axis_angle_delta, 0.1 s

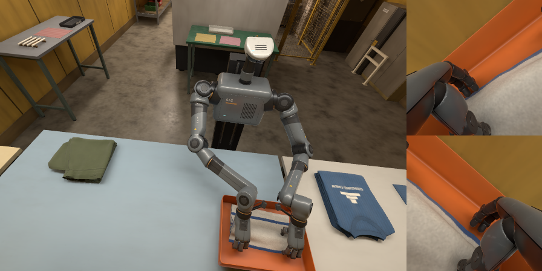R 689 53 34, 0 0 -100, 100 1 0, 60, tips 17 5 122, 27 81 124, 6 81 124, -16 81 121. L 690 256 33, 0 0 -100, -100 -1 0, 59, tips 17 -6 123, 27 -81 125, 6 -81 124, -16 -81 121. Base. Camera 937 -169 959, -68 -1 -74, -11 99 8

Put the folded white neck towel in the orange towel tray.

right position: 0.4 0.0 0.0; rotation: 0.43 -0.49 0.76 0.2; gripper: 5.6; thumb: 0.0 0.5 0.1; index: 0.0 0.0 -0.1; middle: 0.0 0.0 0.0; ring: 0.0 0.0 0.0
left position: 0.3 0.0 -0.1; rotation: -0.22 -0.96 -0.17 0.1; gripper: 5.2; thumb: 0.0 -0.6 0.1; index: 0.0 0.0 0.0; middle: 0.0 0.0 0.0; ring: 0.0 0.0 0.0
base: 0.0 0.0 0.0
